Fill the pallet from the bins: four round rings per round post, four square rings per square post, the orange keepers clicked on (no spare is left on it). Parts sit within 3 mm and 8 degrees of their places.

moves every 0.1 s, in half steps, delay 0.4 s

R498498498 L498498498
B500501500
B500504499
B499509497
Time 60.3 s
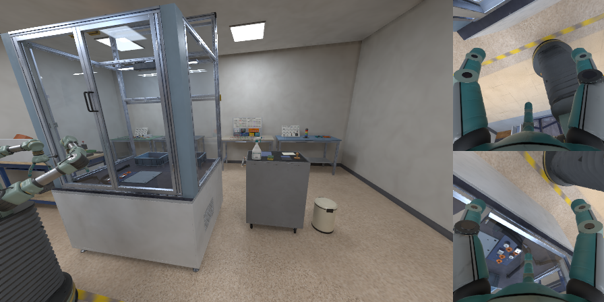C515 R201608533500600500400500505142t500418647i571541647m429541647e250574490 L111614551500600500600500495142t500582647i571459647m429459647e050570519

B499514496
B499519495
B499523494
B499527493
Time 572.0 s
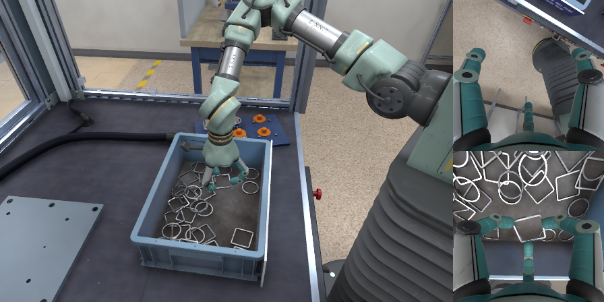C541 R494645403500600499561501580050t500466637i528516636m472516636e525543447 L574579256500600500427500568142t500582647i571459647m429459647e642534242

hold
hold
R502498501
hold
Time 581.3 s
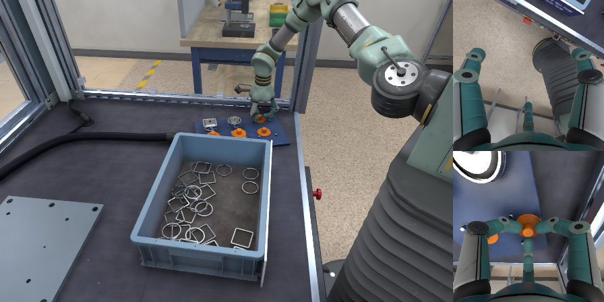C541 R533668499500600499560501580024t500480633i518510632m483510633e570552478 L574579256500600500427500568142t500582647i571459647m429459647e642534242

Rt500506495i491495493m509495493
Rt500511492i485491488m515491487
R502498501t500512491i484491487m516491486
R502496501t500512492i484491488
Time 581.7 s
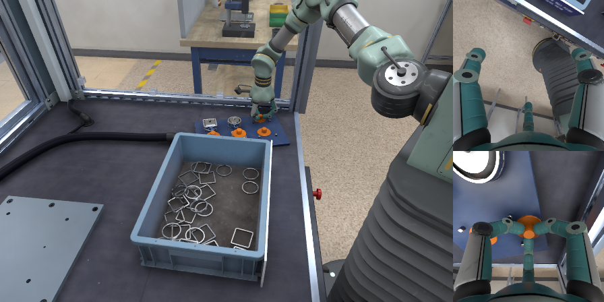C541 R533668499500600500560501580017t500484633i515509633m486508634e570552478 L574579256500600500427500568142t500582647i571459647m429459647e642534242

R502492501m515491488
R502482501t500511493
R502462501
R502438501
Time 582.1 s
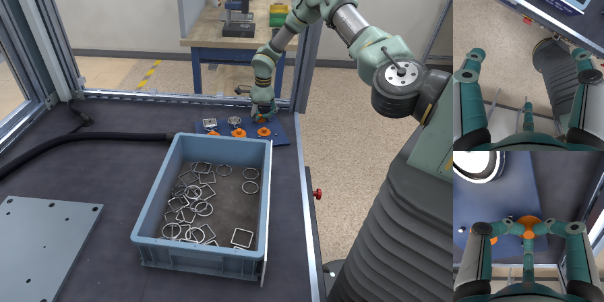C541 R533668498500600500560501580015t500485631i514508631m487507632e570552478 L574579256500600500427500568142t500582647i571459647m429459647e642534242

R501414498
R493400496
R462416486e495454480
R429444473500500500500e461478481
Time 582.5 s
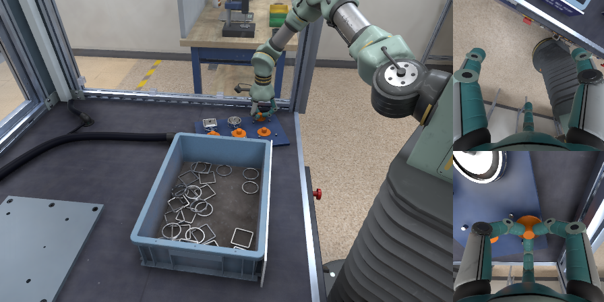C541 R533664499500600500560501580015t500485632i514508631m487507632e571548477 L574579256500600500427500568142t500582647i571459647m429459647e642534242

R402474464e434500482
R398488462e426512482
R413496469
R438496477
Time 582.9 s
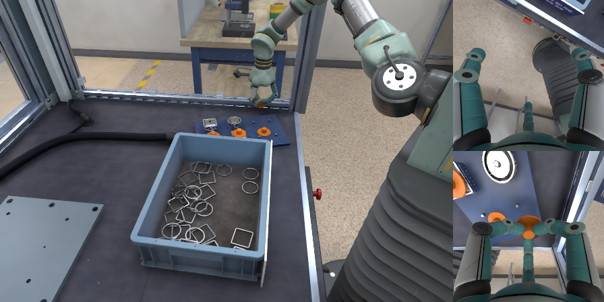C541 R529648497499600500560500580015t500485632i514508631m487507632e571538473 L574579256500600500427500568142t500582647i571459647m429459647e642534242

R468494487
hold
R501496498
hold
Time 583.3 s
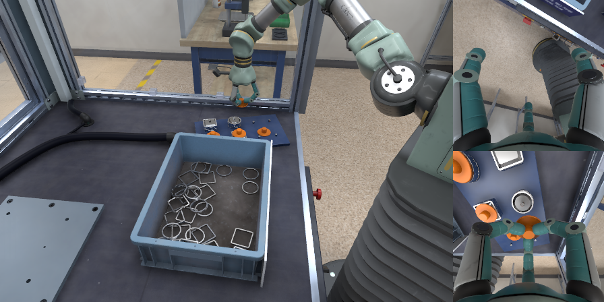C541 R509646490500600500560500580015t500485632i514508631m487507632e559541471 L573579256500600500427500568142t500582647i571459647m429459647e641534242

hold
R502498501
hold
hold
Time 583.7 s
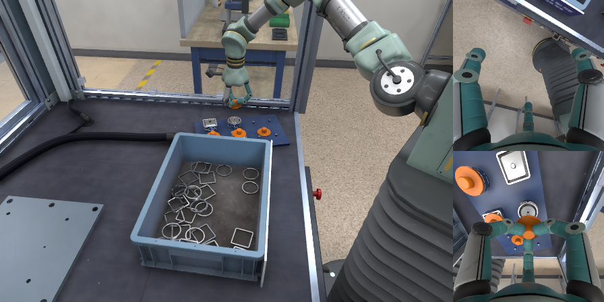C541 R508645489500600500560500580015t500485632i514508631m487507632e558541470 L574579256500600500427500568142t500582647i571459647m429459647e642534242

hold
hold
R504510501i485490488
R502524499
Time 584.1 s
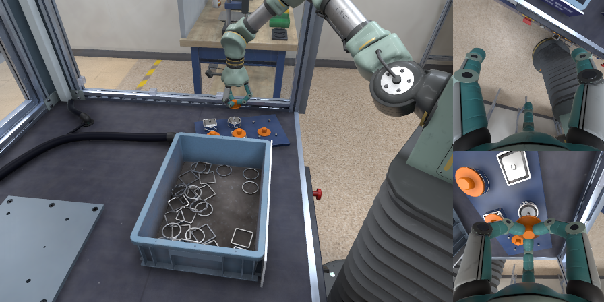C541 R507646489500600500560500580015t500485632i514508631m487507632e558541470 L574579256500600500427500568142t500582647i571459647m429459647e642534242

R502540499
R502546499
R504546499
R502538499
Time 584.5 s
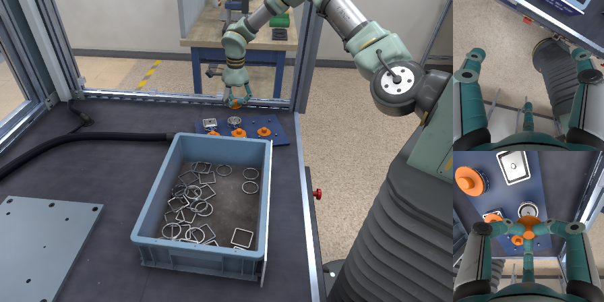C541 R508647489500600500560500580015t500485632i514508631m487507632e557542471 L574579256500600500427500568142t500582647i571459647m429459647e642534242

R502528499
R504520499
R504518499
R502518501
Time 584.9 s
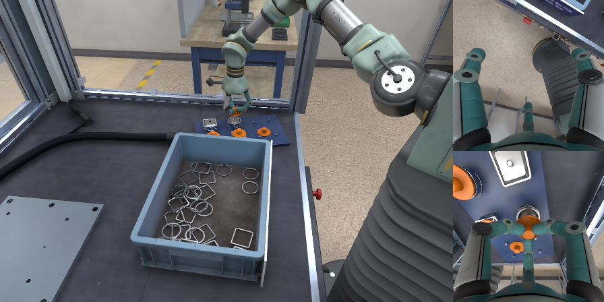C541 R508656489500600500560500580015t500485632i514508631m487507632e554547471 L574579256500600500427500568142t500582647i571459647m429459647e642534242

R502512501
R502504501
hold
hold
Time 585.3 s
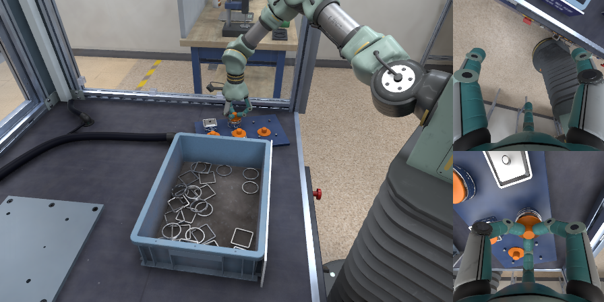C541 R508660489500600500560500580015t500485632i514508631m487507632e553550472 L574579256500600500427500568142t500582647i571459647m429459647e642534242

R502508501
R502512501
R502518501
R502522501
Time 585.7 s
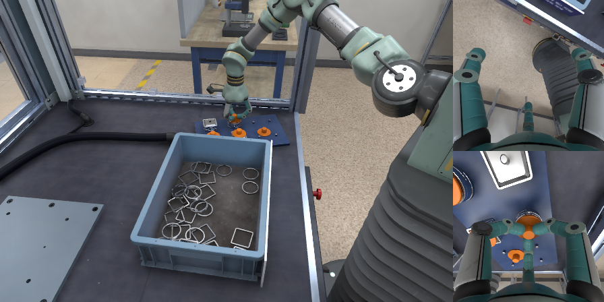C541 R508661489499600500560500580015t500485631i514508631m487507631e553551472 L574579256500600500427500568142t500582647i571459647m429459647e642534242

hold
R502518499
R502510499
R502500499
R502494499
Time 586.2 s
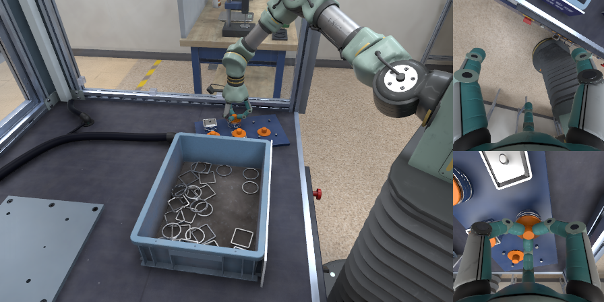C541 R508662489499600500560500580015t500484631i514507630m487507630e552552472 L574579256500600500427500568142t500582647i571459647m429459647e641534242

R502490499
hold
hold
Rt500512492i484491488m516491487
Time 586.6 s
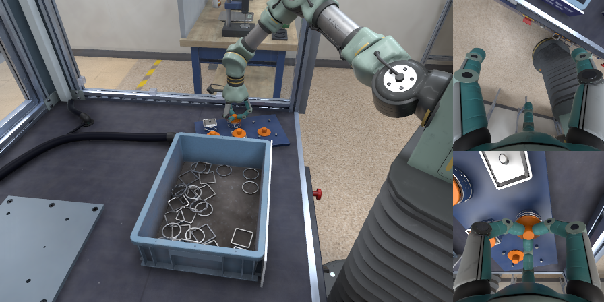C541 R508662489500600500560500580015t500485631i514507631m487507631e553551472 L574579257500600500427500568142t500582647i571459647m429459647e641534242

hold
hold
R504494501t500506496i491495494m509495494
R504496501t500499500i499500500m501500500
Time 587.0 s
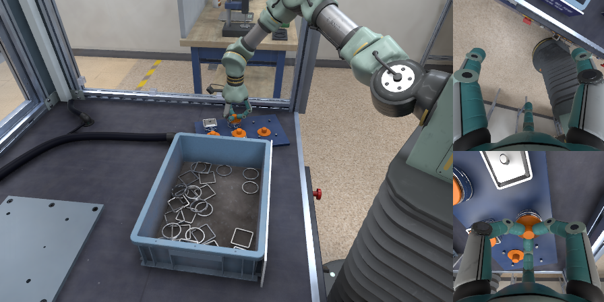C541 R508661489500600500560500580015t500485632i514508631m487507632e553550472 L574579257500600500427500568142t500582647i571459647m429459647e642534242

Rt500498500i501501500m499501500
Rt500497500i502501500m498501500
Rt500497500i503501500m497502500
hold
Ri501501500m498501500
R502496499t500499500
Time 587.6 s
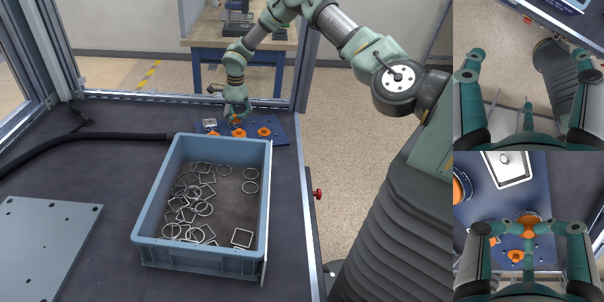C541 R508661489500600500560500580019t500483632i516509632m486508632e553550472 L574579256500600500427500568142t500582647i571459647m429459647e642534242

R502480499m499501500
R506462500
R523444492
R544440481
R570456471
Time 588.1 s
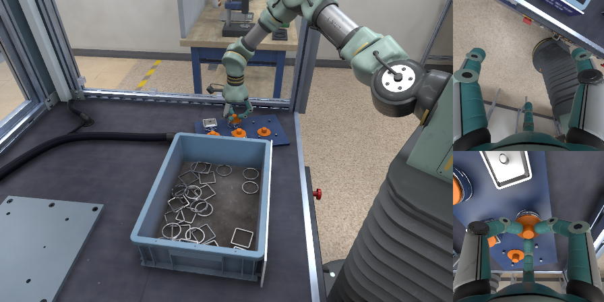C541 R508661489500600500560500580023t500480632i517510632m483510632e553550472 L574579256500600500427500568142t500582647i571459647m429459647e642534242

R588480464
R600498458
R596502459e537462493
R580502465e527472493
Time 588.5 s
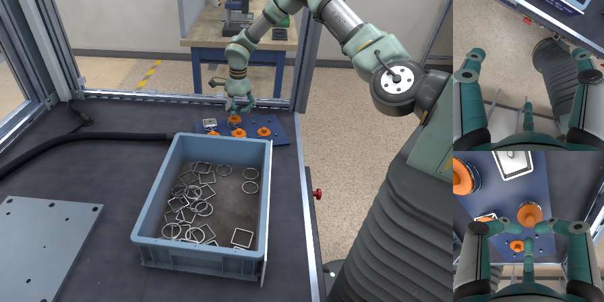C541 R512652487500600500560500580024t500480632i517510632m483510632e560540470 L574579256500600500427500568142t500582647i571459647m429459647e642534242

R559500474e516480494
R535500486
hold
hold
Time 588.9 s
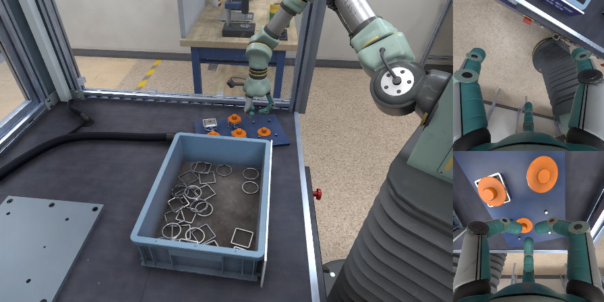C541 R531651479499600500560500580024t500480632i517510632m483510632e567532469 L574579256500600500427500568142t500582647i571459647m429459647e642534242

hold
hold
hold
hold
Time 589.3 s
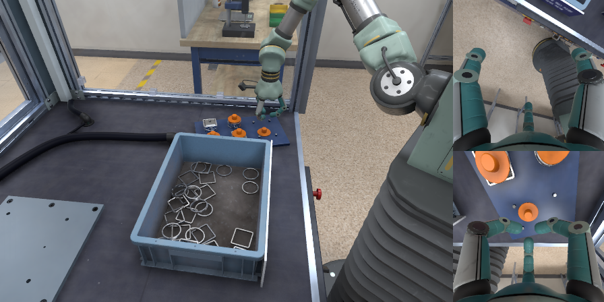C541 R535652477500600500560500580024t500480632i517510632m483510632e568531468 L574579256500600500427500568142t500582647i571459647m429459647e641534242

R502510501
R502526501
R502542501
R502552501
R499550502
R502544501
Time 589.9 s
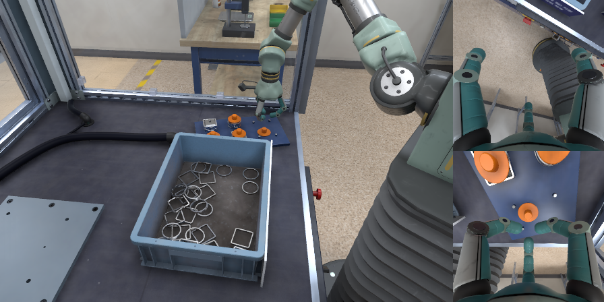C541 R535654477500600500560500580024t500480632i517510632m483510632e567532469 L574579256500600500427500568142t500582647i571459647m429459647e642534242

R502534501
R504526499
R502516501
R502508501t500504500i497498500m503498500
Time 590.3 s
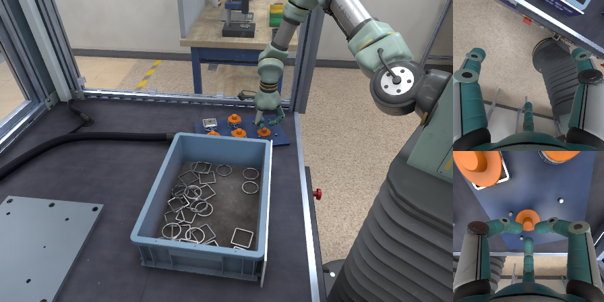C541 R535663477500600500560500580024t500480632i517510632m483510632e561539471 L574579257500600500427500568142t500582647i571459647m429459647e641534242

R502502501t500505500m504497500
Ri496498500
Rt500501500i496498500m502499500
Rt500499500i500500501
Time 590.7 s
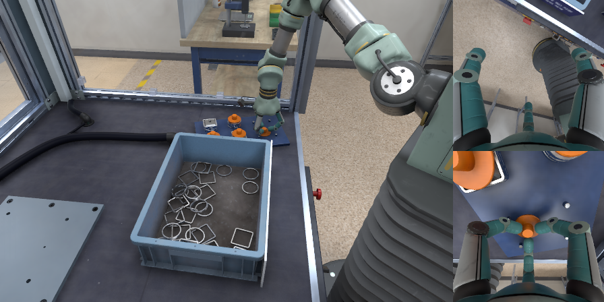C541 R535668477500600500560500580023t500481632i517510632m483510632e558542471 L574579256500600500427500568142t500582647i571459647m429459647e642534242

Rt500504497i494497496m507496495
Rt500509494i488493491m513492490
hold
Ri490494492m511493492
R502492501
